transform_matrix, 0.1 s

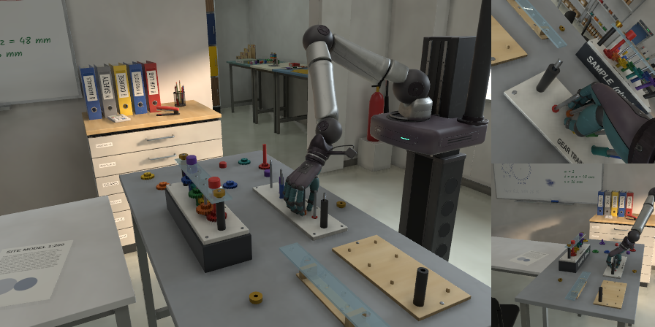R 548 110 29, 0 0 -100, 97 25 0, 21, tips 15 29 124, 21 65 125, 4 65 125, -13 65 121, -28 67 110. Base. Camera 1109 955 532, -39 -86 -34, -91 42 -4
matrix: -0.249 0.969 0.003 0.548 0.969 0.249 0.001 0.110 0.000 0.003 -1.000 0.029; gripper: 0.021; thumb: 0.015 0.029 0.124; index: 0.021 0.065 0.125; middle: 0.004 0.065 0.125; ring: -0.013 0.065 0.121; little: -0.028 0.067 0.110
base: 0.000 0.000 0.000

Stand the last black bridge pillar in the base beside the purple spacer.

matrix: -0.249 0.969 0.003 0.548 0.969 0.249 0.001 0.109 0.000 0.003 -1.000 0.042
